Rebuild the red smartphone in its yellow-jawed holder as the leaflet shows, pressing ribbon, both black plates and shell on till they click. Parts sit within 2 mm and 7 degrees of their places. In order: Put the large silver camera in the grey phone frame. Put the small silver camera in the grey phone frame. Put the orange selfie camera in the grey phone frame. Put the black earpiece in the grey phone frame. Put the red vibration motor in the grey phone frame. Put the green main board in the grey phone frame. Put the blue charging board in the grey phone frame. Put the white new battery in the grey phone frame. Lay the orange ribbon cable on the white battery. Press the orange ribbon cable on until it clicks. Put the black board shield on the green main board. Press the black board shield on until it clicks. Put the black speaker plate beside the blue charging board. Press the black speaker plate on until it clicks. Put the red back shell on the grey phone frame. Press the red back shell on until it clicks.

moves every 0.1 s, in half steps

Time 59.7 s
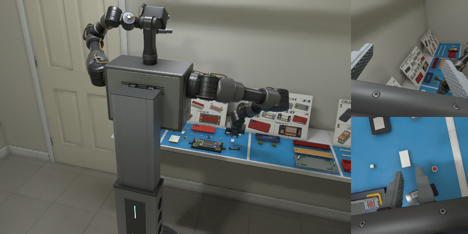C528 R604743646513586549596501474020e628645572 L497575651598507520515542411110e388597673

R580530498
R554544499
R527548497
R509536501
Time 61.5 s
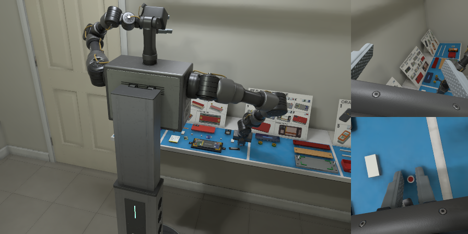C528 R613757645513586549596501474020e627651572 L497575651598507520515542411110e388597673

hold
hold
hold
R498488499500500500497
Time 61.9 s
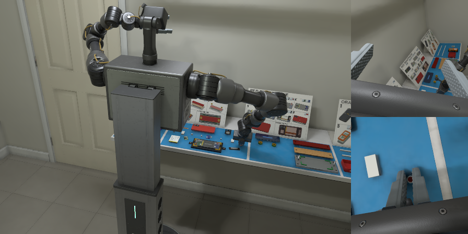C528 R613757645513586549596501474011e627651572 L497575651598507520515542411110e388597673

R497468501
R484448500
R456438500
R425448498
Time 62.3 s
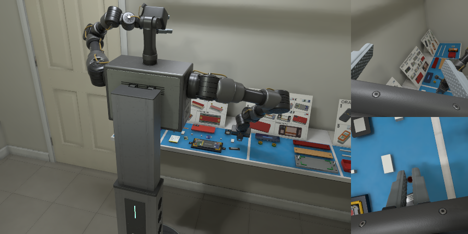C528 R608747645513586549596501474011e629646570 L497574651598507520515542411110e388597673

R403470497
R391492497e482516547
R386500497e474524561
R397508498
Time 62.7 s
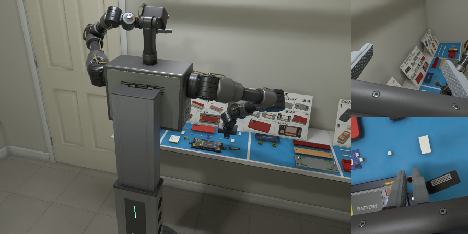C528 R586744645513586549596501474011e626649578 L497575651598507520515542411110e388596673

R411518497
R439526497
R469532498
R489528498
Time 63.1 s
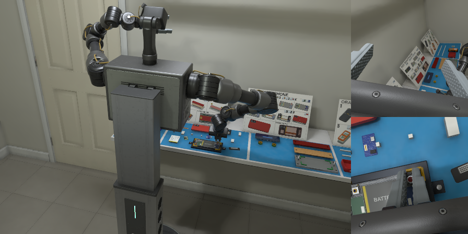C528 R575750644513586549596500474011e621656586 L497574651598507520515542411110e388597673

hold
hold
R500500500
hold
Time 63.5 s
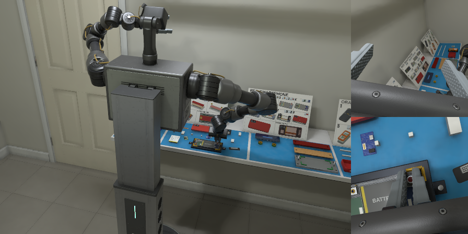C528 R575751644513586549596501474011e620657586 L497575651598507520515542411110e388597673

hold
R499506497
R499512497
hold
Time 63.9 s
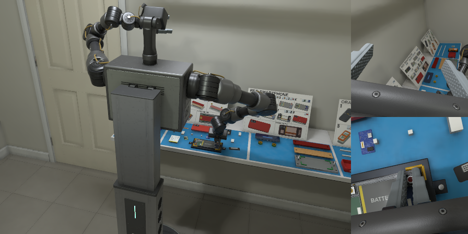C528 R575752644513586549596501474011e620658585 L497575651598507520515542411110e388597673

R500504500
hold
R500500500
hold
R500500500500500500505
hold
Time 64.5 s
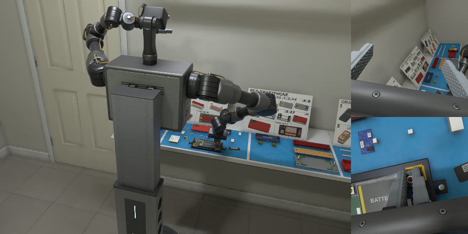C528 R575753644513586549596501474011e620658585 L497575651598507520515542411110e388597673

hold
hold
R502492501
R504480500
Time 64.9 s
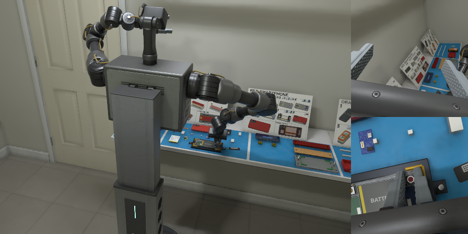C528 R575752644513586549596501474016e620658585 L497575651598507520515542411110e388597673

R504476500
hold
R501496498
hold
hold
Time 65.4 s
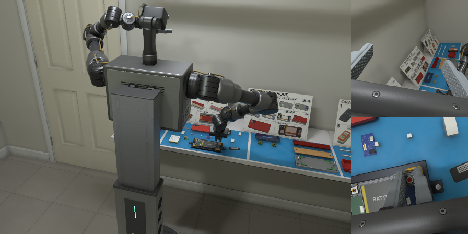C528 R576749644513586549596501474016e621656585 L497575651598507520515542411110e388597673

R489482503498498499520
R476466509496496500500
R444466525492488502500e474482566
R416482537486484504500
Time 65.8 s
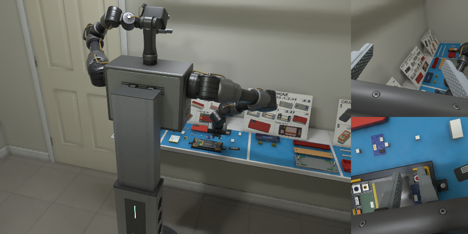C528 R571744645511588547597500477033e619654591 L497574651598507520515543411110e388596673

R398492545483480502500
R395498545481478501500
R391500545483478502500
R392502543483478502500
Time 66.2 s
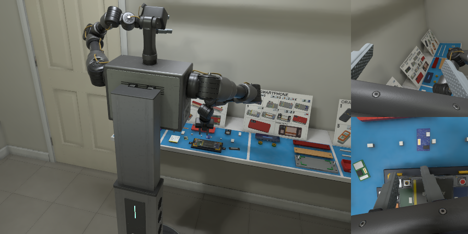C528 R550744655503593537600500492036e604654611 L497575651598507520515542411110e388596673

R392504543481478501500e403496587
R397508542482480499500e402496577
R417524535487484499500e415506555
R439542525490488501500e434522531
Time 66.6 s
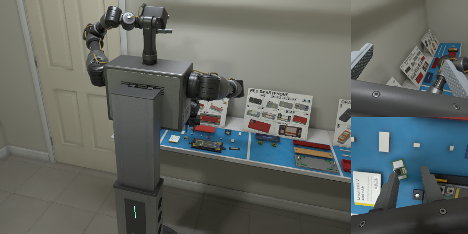C528 R530746663499596526600500506036e585654626 L497575651598507520515542411110e388596673

R467546513495492501500e459528511
R489538503
R500522500
hold
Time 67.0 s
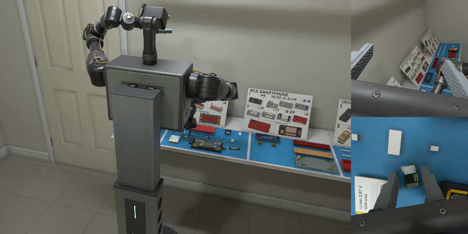C528 R526754664497597524600500509036e579659627 L497574651598507520515542411110e388596673

hold
R500500500
hold
R500506500
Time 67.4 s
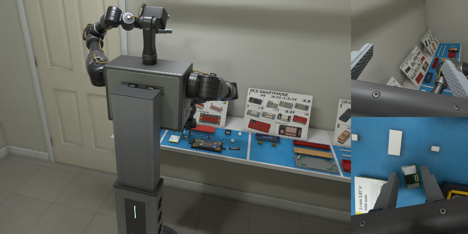C528 R526754665497597524600500509036e579659627 L497575651598507520515542411110e388597673

R500514500501502498500
R499520502
R499518502
R500512500
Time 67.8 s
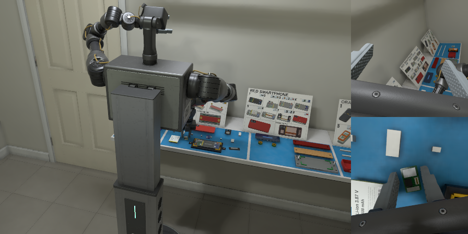C528 R525757665498597524600500508036e578661627 L497575651598507520515542411110e388597673

R500506500
hold
hold
hold
hold
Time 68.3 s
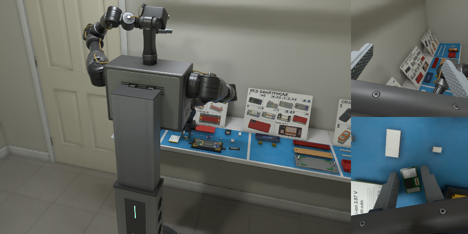C528 R525758665498597524600500508035e578661627 L497575651598507520515542411110e388597673

R500504500
L500500500
hold
hold
R500504500500500500488
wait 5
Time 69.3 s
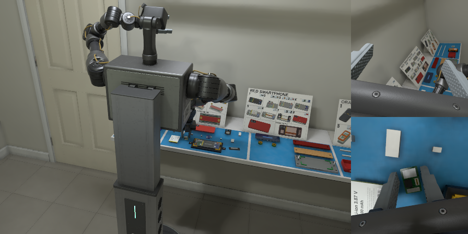C528 R525758665498597525600500508030e578662627 L497574651598507520515542411110e388597673

hold
hold
R501500498
R501480498500500500496
R506456494500502500500
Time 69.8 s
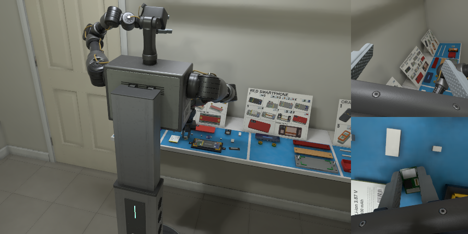C528 R525756665498597525600500509026e578661627 L497575651598507520515542411110e388597673

R525440477500512500500
R546438453498522499500
R567458432500532500500
R577484422500536500500
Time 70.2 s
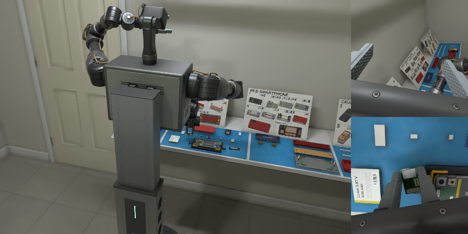C528 R533745657501597525600500495026e588655624 L496574651598507520515542411110e388597673

R576506424500536500500
R565518436498530499500
R540528459498518499500
R518532481500508500500
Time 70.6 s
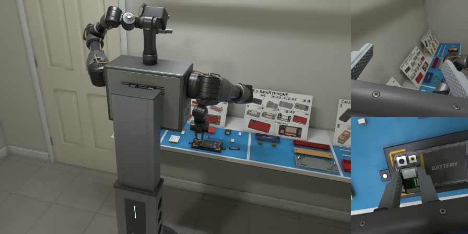C528 R546748644506597524597500475026e598658615 L497575651598507520515542411110e388597673

R506522494
hold
R500500500500500500500
hold
hold
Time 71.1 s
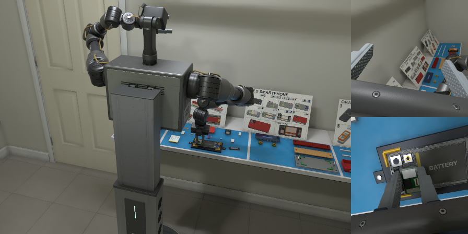C528 R547751643506597524597500474026e598660613 L497575651598507520515542411110e388597673

R500506500
R499512502
hold
R500504500
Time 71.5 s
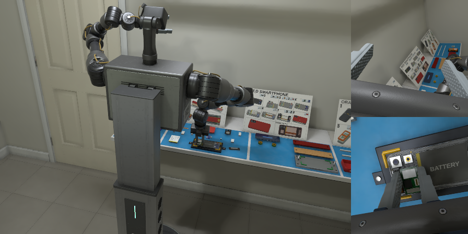C528 R547753644506597524597500474026e598661613 L497575651598507520515542411110e388597673

hold
hold
hold
R500500500500500500510
R500500500500500500505
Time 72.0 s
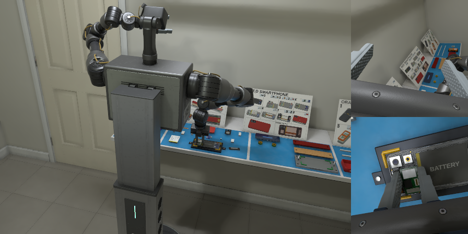C528 R547753643506597524597500474026e598661613 L497575651598507520515542411110e388597673

hold
hold
hold
hold
R502492501e500488507
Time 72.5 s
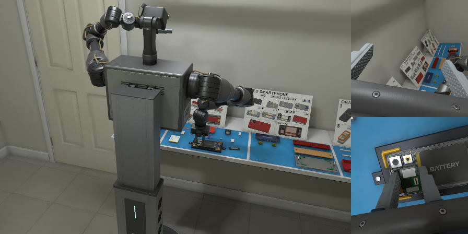C528 R547753643506597524597500474031e598661613 L497575651598507520515542411110e388597673

R504478500
R505476499
R504486498
hold
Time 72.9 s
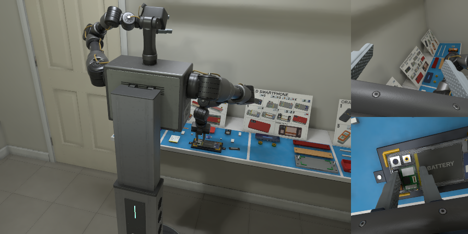C528 R548749643506597524597500474031e599658614 L497575651598507520515542411110e388597673

hold
hold
R505486512500500500505
R514474527500502500500
R533476554
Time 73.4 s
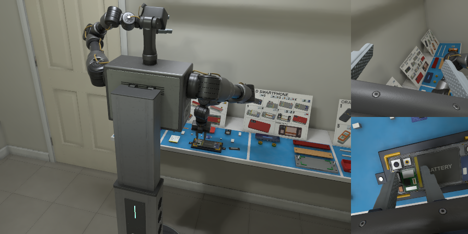C528 R549747646506597524596500474036e600656615 L497575651598507520515542411110e388597673

R548488576
R556498590500502500500
R558502591500504500500
R549518579
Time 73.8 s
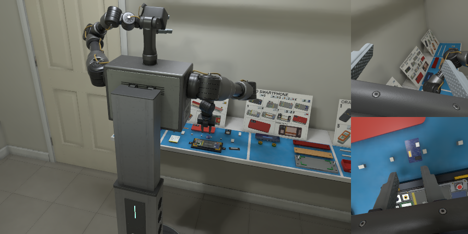C528 R559746663507597523596500472036e601652615 L497575651598507520515542411110e388597673

R537532561
R520540533
R507536511
R500522500
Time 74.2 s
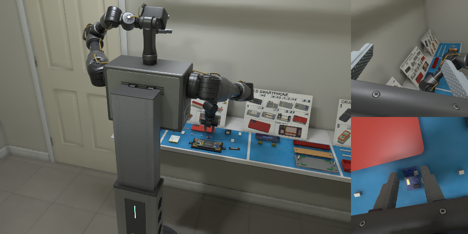C528 R564752671507597523596500471036e598655616 L497575651598507520515542411110e388597673

hold
hold
hold
R500512500
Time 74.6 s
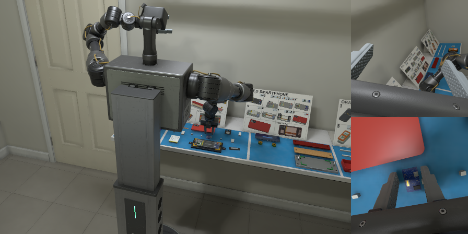C528 R564753671507597524596500472036e598656616 L497575651598507520515542411110e388597673

R500522500
R500524500
R499516502
hold
